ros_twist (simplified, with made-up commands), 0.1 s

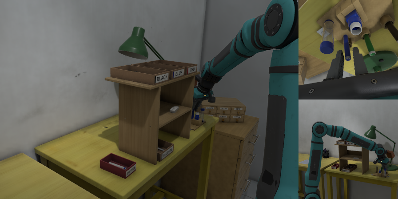R 758 2 65, 38 18 -90, -42 91 0, 20. Camera -338 393 451, 95 -14 -29, -14 -99 4

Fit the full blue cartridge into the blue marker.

twist: {linear: {x: 0.002, y: -0.005, z: -0.001}, angular: {x: 0.00, y: 0.00, z: 0.00}}
gripper: {position: 0.007}
